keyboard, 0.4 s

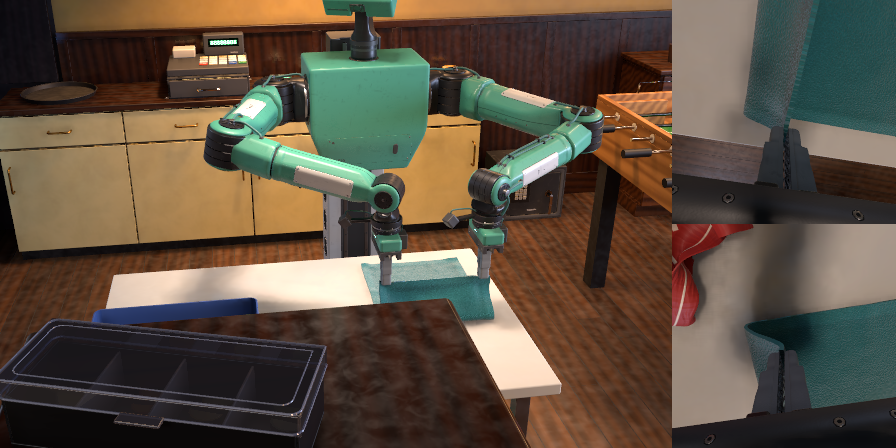R 103 850 1552, 1 100 0, -14 0 99, 3. L 326 850 1578, 0 100 0, -14 0 99, 3. Base. Camera 954, 0 42 91, 100 1 0

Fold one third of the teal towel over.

R> a8 f46 w71 z2 L> a9 f45 w71 z3
